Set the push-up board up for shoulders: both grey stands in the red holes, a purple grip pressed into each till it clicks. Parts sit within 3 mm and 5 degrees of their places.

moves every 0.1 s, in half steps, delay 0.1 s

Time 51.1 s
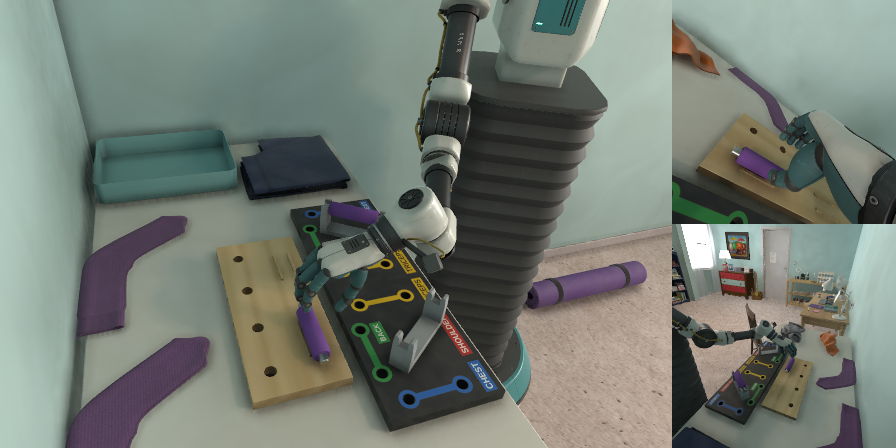C536 R509647395469595489411468469049t515515625i520579626m504579626r487579621l472582609e568601485

R490554497t500501500i501499500m500499500r501498500l500497500
R490560497t500506499i500496499m500498499
R490552497t500505500i500494500m500495500r500496500l500495500
R494536499t500505500i500495500m500495500r500495500l500495500
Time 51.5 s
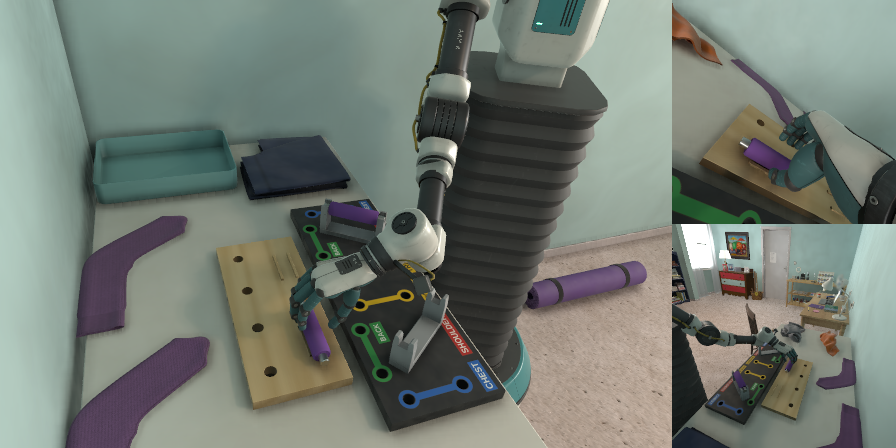C536 R507658394469595489411468469044t515518624i521576625m504578625r488577622l472579609e566598481

R497518501t500504500i500495500m500495500r500495500l500494500
R501506503t500504500i500494500m500495500r500495500l500495500
R502500501t500504500i500494500m500495500r500495500l500495500
Rt500504500i500495500m500495500r500495500l500495500
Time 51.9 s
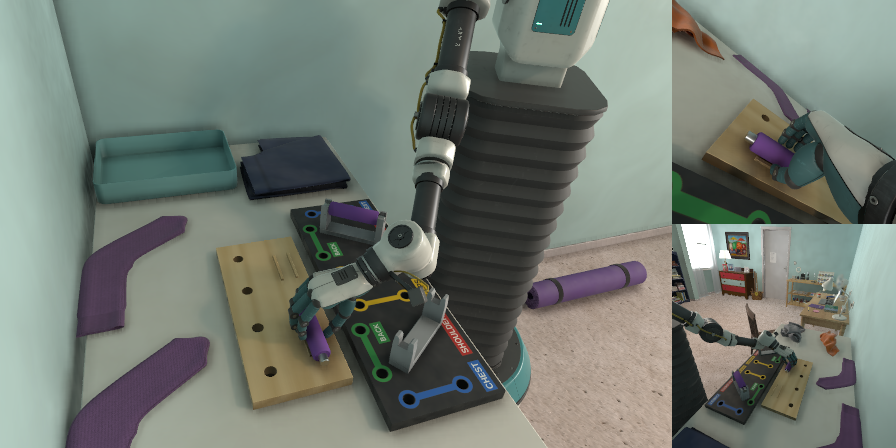C536 R506662394469595489411468469033t515523624i521569626m504571625r488571622l472572609e565595478

R502500501t500505500m500495500r500495500l500495500
Rt500499500i500499500m500495500r500495500l500495500
Rt500504499i500497499m500499499r500499500l500495500
R503500504t501511497i500493498m501499499r500499500
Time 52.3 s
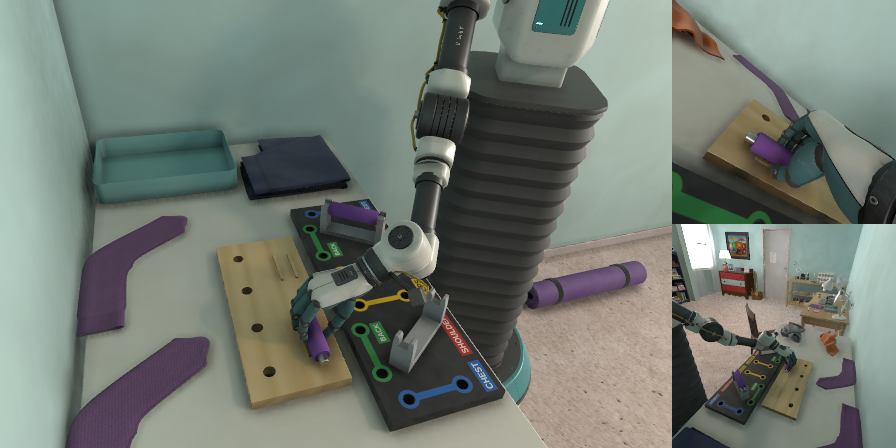C536 R505662393469595489411467469030t515523625i521567626m504567626r488566622l472566609e564594477

Rt502518496i500491498m501498499r500498499
Rt501519495i500490497m500496498
R503490504
R503476504i499489497
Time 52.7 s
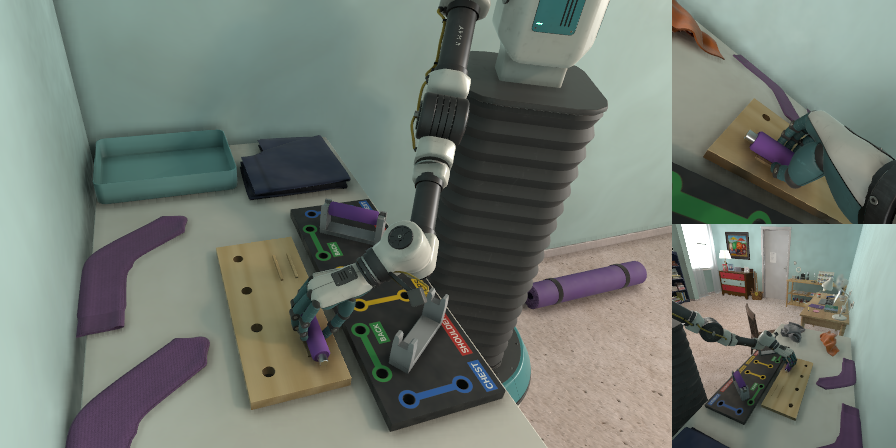C536 R505663394469595489411468469027t515525624i521567625m504567625r487566622l472563609e564594477

R506452501500496500500m500496499
R512428502500488500500
R519418503500480500500
R528416507499464502500
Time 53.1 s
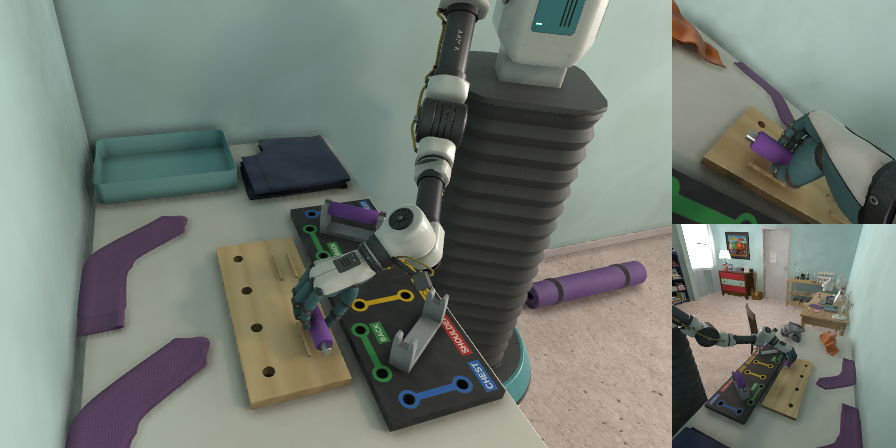C536 R507653394470595488412468465027t515525624i520567625m504567625r487566621l472563609e566599483

R537420504499452502500
R542442507499440502500
R545462505499436502500
R549484506500432500500
